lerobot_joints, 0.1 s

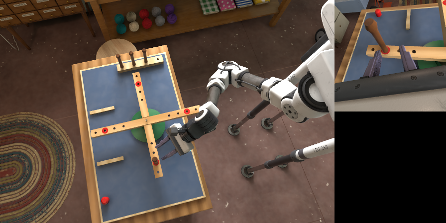R joints 71 54 -80 136 -144 77 34, 745 27 136, 78 22 -59, 28 -96 1, 40. Torso joints 636. Base. Camera 756 177 1062, -7 -31 -95, -97 22 0
{"j1.pos": 70.6, "j2.pos": 53.9, "j3.pos": -80.0, "j4.pos": 136.3, "j5.pos": -143.6, "j6.pos": 77.2, "j7.pos": 34.1, "grip.pos": 37, "t1.pos": 636.4, "forward.pos": 0.0, "left.pos": 0.0, "turn_left.pos": 0.0}

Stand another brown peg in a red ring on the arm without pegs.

{"j1.pos": 79.3, "j2.pos": 53.4, "j3.pos": -80.5, "j4.pos": 137.1, "j5.pos": -139.5, "j6.pos": 75.0, "j7.pos": 29.4, "grip.pos": 37, "t1.pos": 636.3, "forward.pos": 0.0, "left.pos": 0.0, "turn_left.pos": 0.0}
